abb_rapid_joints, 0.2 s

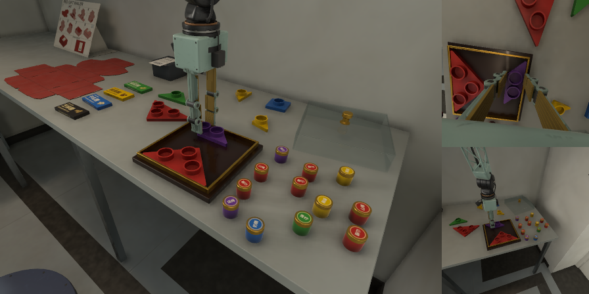R joints 25 44 110 0 26 61, 687 -312 878, 0 0 -100, 100 5 0, 51. Torso joints 155. Base. Camera 203 -745 1236, 65 50 -57, 61 -79 1
MoveAbsJ [25.5,43.9,110.3,0.3,25.9,61.3], vmax, fine, tool0;
g_MoveTo 50.8;
Set_torso [154.7];
Set_base [0.0,0.0,0.0];

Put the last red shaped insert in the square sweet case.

MoveAbsJ [25.5,43.2,110.3,0.3,26.6,61.3], vmax, fine, tool0;
Set_base [-0.2,0.0,0.0];
